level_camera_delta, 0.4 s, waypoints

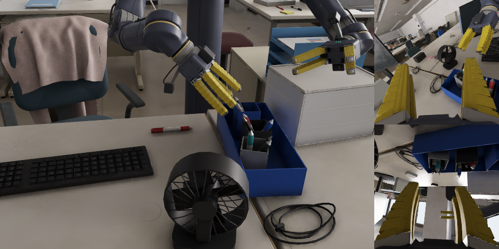R 121 392 851, 73 66 -16, 22 0 98, 79. L 336 311 886, -64 7 -77, -73 27 63, 110. Camera 614, 1 48 88, 100 -2 0

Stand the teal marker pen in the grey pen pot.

R494489501501499500531 L500500500500500500500
